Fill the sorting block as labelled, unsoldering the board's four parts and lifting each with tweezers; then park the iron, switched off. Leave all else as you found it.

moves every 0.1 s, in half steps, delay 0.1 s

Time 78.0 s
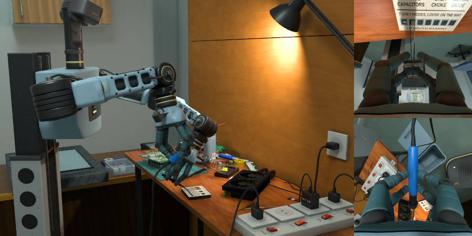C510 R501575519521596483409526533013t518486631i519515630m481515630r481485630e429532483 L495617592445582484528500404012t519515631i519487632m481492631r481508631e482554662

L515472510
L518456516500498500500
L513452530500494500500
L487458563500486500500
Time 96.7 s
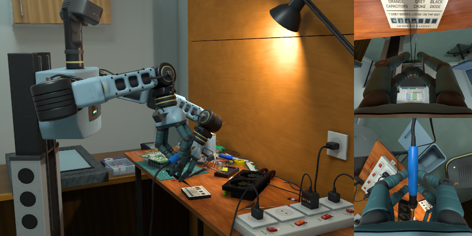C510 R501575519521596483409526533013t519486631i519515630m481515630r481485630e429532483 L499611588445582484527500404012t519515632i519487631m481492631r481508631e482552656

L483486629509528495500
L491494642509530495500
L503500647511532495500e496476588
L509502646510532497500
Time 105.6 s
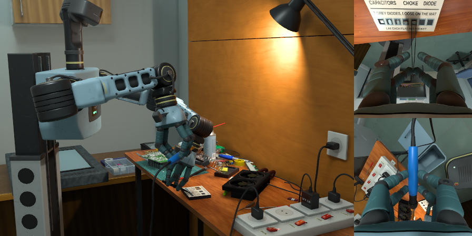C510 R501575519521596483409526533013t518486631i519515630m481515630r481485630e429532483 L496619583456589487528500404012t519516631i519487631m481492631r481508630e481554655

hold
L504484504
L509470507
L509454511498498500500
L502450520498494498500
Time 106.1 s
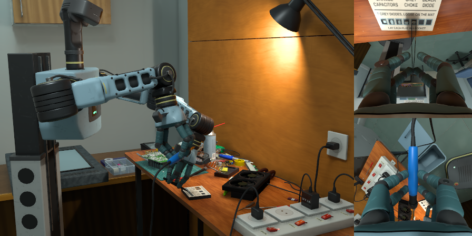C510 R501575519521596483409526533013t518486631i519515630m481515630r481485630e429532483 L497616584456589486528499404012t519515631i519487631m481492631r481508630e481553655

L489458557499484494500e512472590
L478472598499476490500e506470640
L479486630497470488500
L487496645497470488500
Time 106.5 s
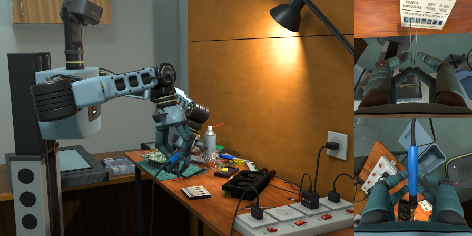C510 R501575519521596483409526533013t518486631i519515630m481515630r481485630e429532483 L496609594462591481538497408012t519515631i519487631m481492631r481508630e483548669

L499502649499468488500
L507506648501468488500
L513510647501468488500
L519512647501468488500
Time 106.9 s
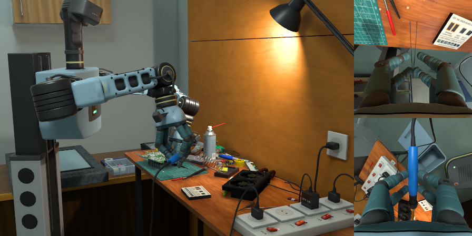C510 R501575519521596483409526533013t518486631i519515630m481515630r481485630e428532483 L496610620475593474555492417012t519515631i519487631m481492631r481508630e477545698

L523516648501470488500
L529520644503470488500
L533524633503472488500
L539526615505474491500e447496544
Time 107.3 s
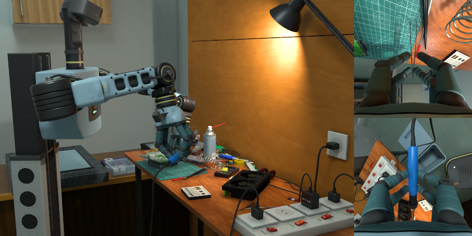C510 R501575520521596483409526533013t518486631i519515630m481515630r481485630e428532483 L501613645487595470569487429012t519515631i519487631m481492631r481508630e462544718

L538528587505480493500e469494525
L535526560505484495500e487502509
L524518533e498502502
L513508514500496496500
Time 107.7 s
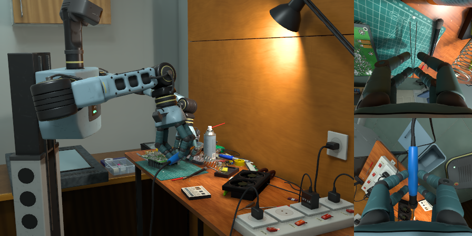C510 R501575520521596483409526533013t518486631i519515630m481515630r481485630e429532483 L508617660495596471577485437012t519515631i519487631m481492631r481508630e455544724

hold
hold
hold
hold
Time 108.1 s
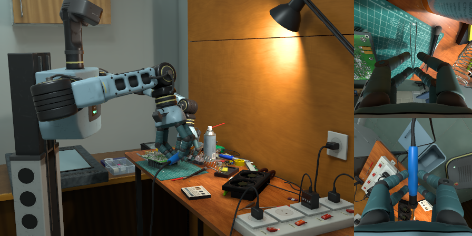C510 R501575520521596483409526533013t518486631i519515630m481515630r481485630e429532483 L509618661497596471577484438012t519515631i519487631m481492631r481508630e455544724

hold
L498498498
hold
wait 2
L492516501502514500500
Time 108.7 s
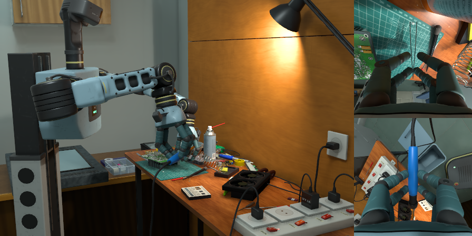C510 R501575520521596483409526533013t518486631i519515630m481515630r481485630e429532483 L509618661497596471577484438012t519515631i519487631m481492631r481508630e455544724

L484534500502528500500
L484540498502528500500
L488534497500518500500
L494520497
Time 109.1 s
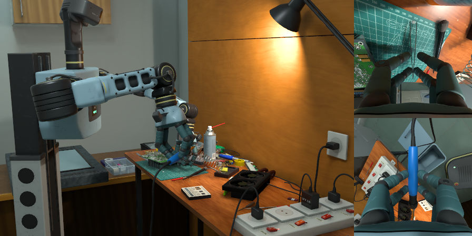C510 R501575520521596483409526533013t518486631i519515630m481515630r481485630e429532483 L508623660492596473568485428012t519515631i519487631m481492631r481508630e456546723

hold
hold
hold
Lt500494500i500503500m500502499r500497499
Lm500504499r500496499
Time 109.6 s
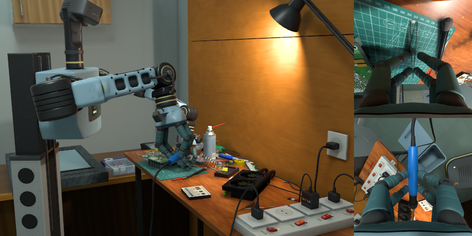C510 R501575520521596483409526533013t518486631i519515630m481515630r481485630e429532483 L507625660492596473567485427012t519515631i519487631m481492631r481508630e457547722

Lm500505498r500494499
Lm500507498
Lt500498500i500503500m500508497r500493498
Lt500497500r500492497
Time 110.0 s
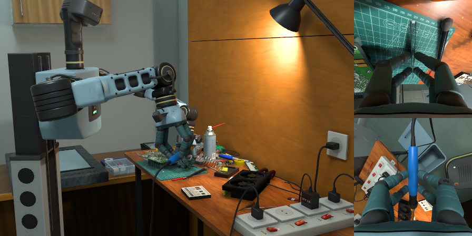C510 R501575520521596483409526533013t518486631i519515630m481515630r481485630e429532483 L507625660492596473567485427005t519510631i519489631m481491631r481508631e457547722

hold
hold
hold
L496478502
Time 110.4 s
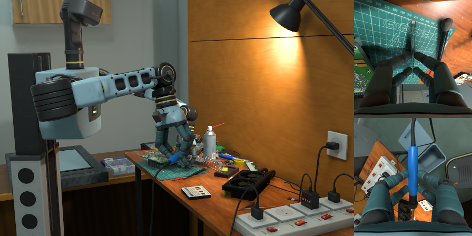C510 R501575520521596483409526533013t518486631i519515630m481515630r481485630e429532483 L507625660492596473567485427003t519509632i519490632m481492631r481508631e457547722

L494460503
L494460503
L494478503
hold
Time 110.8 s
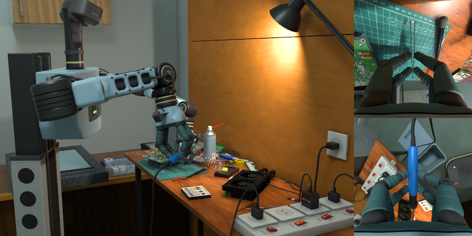C510 R501575520521596483409526533013t518486631i519515630m481515630r481485630e429532483 L507620661492596473567485427003t519509632i519490632m481492631r481508631e455545724

hold
hold
L481494472502506502500
L463490441502512504500
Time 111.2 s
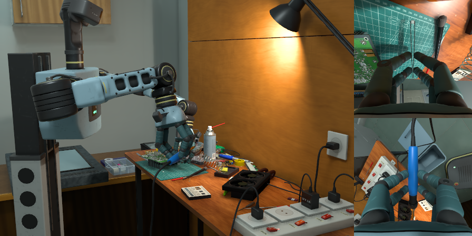C510 R501575520521596483409526533013t518486631i519515630m481515630r481485630e429532483 L506620661492596473567485427003t519509632i519490632m481492631r481508631e455545724

L455486406501516506500
L459488382501520508500
L467490369501522508500e575506426
L472490364503522508500e581502409
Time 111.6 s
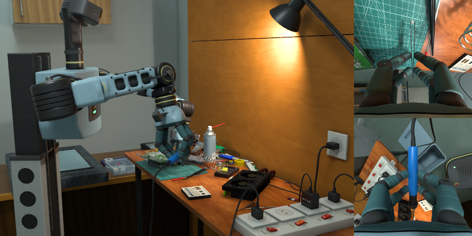C510 R501575520521596483409526533013t518486631i519515630m481515630r481485630e429532483 L499618644485596475559488420003t519509632i519490632m481492631r481508631e461545719

L478490362503522508500
L480492363503522508500
L484492361501522508500
L488494362501520508500
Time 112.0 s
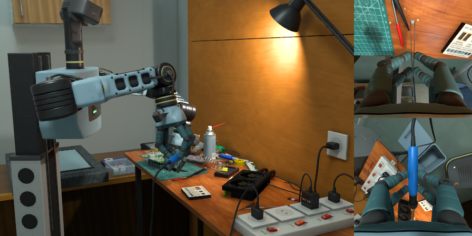C510 R501575520521596483409526533013t518486631i519515630m481515630r481485630e429532483 L495616619477595480548494413003t519509632i519490632m481492631r481508631e475546701

L492494360501520508500
L498494363503520506500
L503494371501520506500
L509496388502518504500
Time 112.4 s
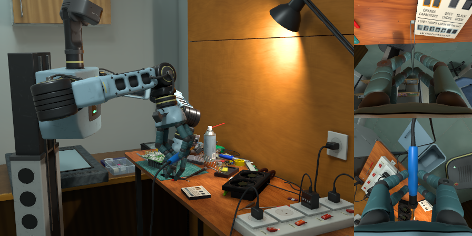C510 R501575519521596483409526533013t518486631i519515630m481515630r481485630e429532483 L494615595469594486537498407003t519509632i519490632m481492631r481508631e483549676

L514500417502514502500
L518506446500510502500
L511516473500506500500
L501522490
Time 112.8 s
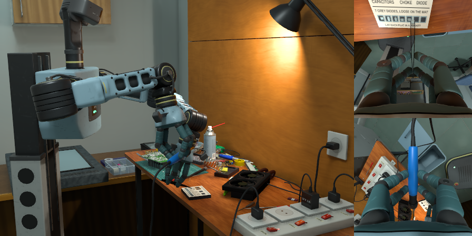C510 R501575519521596483409526533013t518486631i519515630m481515630r481485630e429532483 L496616580465593490528501404003t519509632i519490632m481492631r481508631e482550654

L496518500
hold
hold
hold
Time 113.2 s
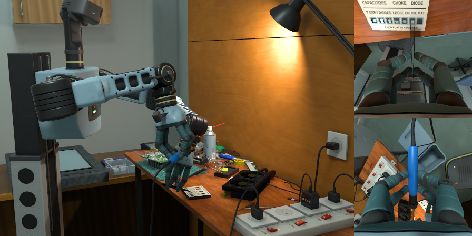C510 R501575519521596483409526533013t518486631i519515630m481515630r481485630e429532483 L496619579465593491528501404003t519509632i519490632m481492631r481508631e481552651

hold
hold
L500498504
L499498506
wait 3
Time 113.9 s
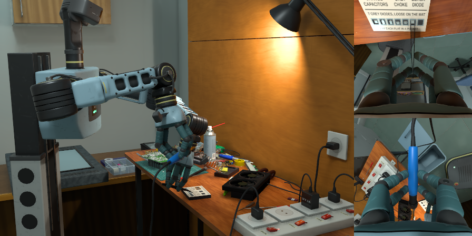C510 R501575519521596483409526533013t518486631i519515630m481515630r481485630e429532483 L496619580465593491528501404003t519509632i519490632m481492631r481508631e481552652

L496504502498500500500
L494508499
L492512501
L492510501
L494506501
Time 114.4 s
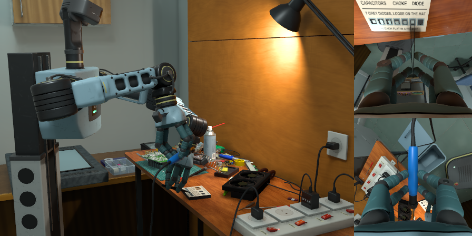C510 R501575519521596483409526533013t518486631i519515630m481515630r481485630e429532483 L496620580465593490528500404003t519509632i519490632m481492631r481508631e481553652

hold
hold
Lt500507500i500496500m500503498r500498498
Lt500505499m500504498
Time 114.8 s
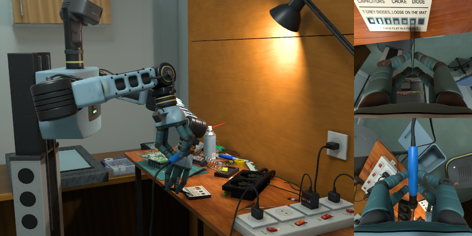C510 R501575519521596483409526533013t518486631i519515630m481515630r481485630e429532483 L495621579466593490528500404003t519509632i519490632m481492631r481508631e481553652

Lt500505498i500496499m500505497r500499498
Lt500503500i500498500m500507497r500496498
Lt500501501m500508496r500494497
Li500501500m500508497r500492497
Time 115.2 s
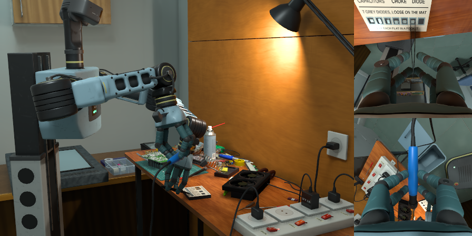C510 R501575519521596483409526533013t518486631i519515630m481515630r481485630e429532483 L495621579465593490528500404012t519515630i519486632m481492630r481509631e480553652

hold
hold
hold
L504484504
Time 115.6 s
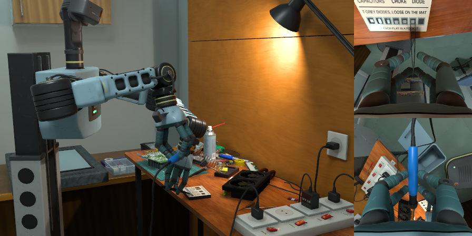C510 R501575519521596483409526533013t518486631i519515630m481515630r481485630e429532483 L495621579465593490528500404012t519515632i519486632m481493630r481509631e480553652

L511466505
L519444510500496500500
R497498508500502502500 L525428513500490500500
R488500535501508510500 L533404526498476502500
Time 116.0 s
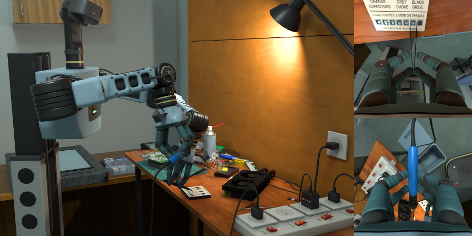C510 R501575519521596483409526533013t518486631i519515630m481515630r481485630e429532483 L498615580466593489529500404012t519515632i519487632m481493630r481509631e481551653

R478504570504516521500 L542384539498462504500
R468506605505522529500 L545376564497448508500
R463508625506524533500 L542382585495440507500
R460510634508526533500e596462556 L536396607495434507500
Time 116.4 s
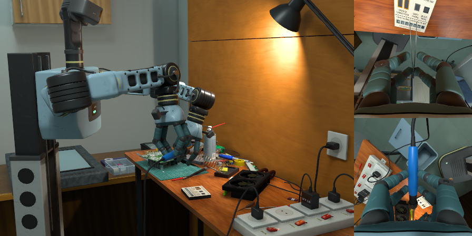C510 R497576532508598484410514542013t518486631i519515630m481515630r481485630e437527486 L505595588468592480551499414012t519515632i519487632m481493630r481509631e484543662

R458512636510526533500e590464561 L530408622493432507500
R458514636512526534500e585474566 L523424634493428509500e466470651
R456514634514526534500e580484570 L518438643493426509500
R458514636514526532500e576496571 L511454648491424507500
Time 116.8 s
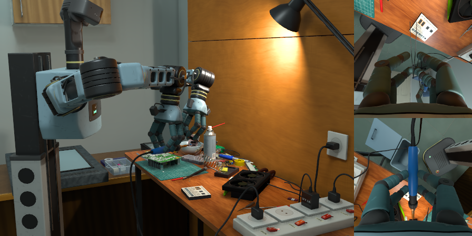C510 R490579556486598490417494556013t518486631i519515630m481515630r481485630e453521497 L511579608477590463582498443012t519515632i519487632m481493630r481509631e481536688

R458516636514528532500e570506571 L506468652491424505500
R458518636516528532500e564512572 L500484655491422505500
R458518634518528532500e558520571 L496500655491422505500
R460518632520528533500e552526571 L488518652490422503500
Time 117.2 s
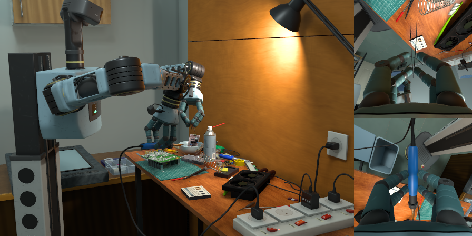C510 R483582580466594502431474567013t518486631i519515630m481515630r481485630e466521509 L513574635495587451599499487012t519515632i519487632m481493630r481509631e466534714

R460520632521528531500e546534568 L483538647490424501500
R460522632521528531500e541538565 L474562634492426499500
R460524632521528529500e537548565 L468582617492430499500
R461524630523528529500e531552562 L464600586494438499500
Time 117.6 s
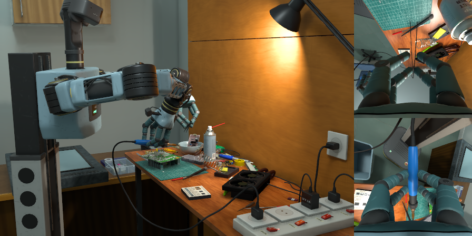C510 R476586605450585518449454573013t518486631i519515630m481515630r481485630e475526522 L511582660519584449594499534012t519515632i519487632m481493630r481509631e441537732

R463528631523528529500e527560564 L463606558496446500500
R463530629525528527500e523562565 L466594530498460498500
R465532631525528527500e515564562 L472574515498472498500
R465536629525528525500e509574563 L481544504
